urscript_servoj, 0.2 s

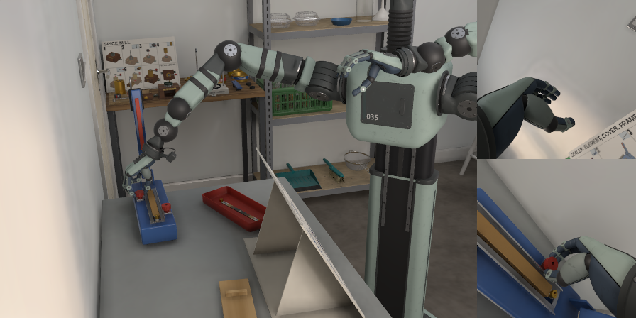R joints 130 55 3 76 24 0 -25, 509 -601 80, 0 1 -100, 74 -67 -1, 19, tips 11 24 104, 20 56 105, 5 55 104, -8 34 53. L joints 154 45 63 137 23 30 -32, 433 2 453, 59 -50 -64, -49 41 -77, 49, tips 12 -8 104, 17 -70 105, 4 -70 105, -11 -71 102. Torso joints 740. Base. Camera 1567 433 755, -78 -50 -37, -53 85 -4
servoj([2.2691, 0.9621, 0.0463, 1.3197, 0.4202, -0.0003, -0.4352]) # right
rq_move(196) # right
set_thumb([0.011, 0.024, 0.104]) # right
set_index([0.020, 0.056, 0.105]) # right
set_middle([0.005, 0.055, 0.104]) # right
set_ring([-0.008, 0.034, 0.053]) # right
servoj([2.6918, 0.7873, 1.1037, 2.3946, 0.3995, 0.5243, -0.5661]) # left
rq_move(100) # left
set_thumb([0.012, -0.008, 0.104]) # left
set_index([0.017, -0.070, 0.105]) # left
set_middle([0.004, -0.070, 0.105]) # left
set_ring([-0.011, -0.071, 0.102]) # left
set_torso([0.740])
set_base([0.000, 0.000, 0.0000])

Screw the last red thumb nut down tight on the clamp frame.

servoj([2.1137, 0.8252, 0.1884, 1.2213, 0.7441, 0.0104, 0.0216]) # right
rq_move(243) # right
set_thumb([0.014, 0.042, 0.098]) # right
set_index([0.018, 0.047, 0.103]) # right
set_middle([0.004, 0.047, 0.101]) # right
set_ring([-0.008, 0.034, 0.051]) # right
servoj([2.6911, 0.7842, 1.1038, 2.3931, 0.3996, 0.5250, -0.5675]) # left
rq_move(99) # left
set_thumb([0.013, -0.008, 0.104]) # left
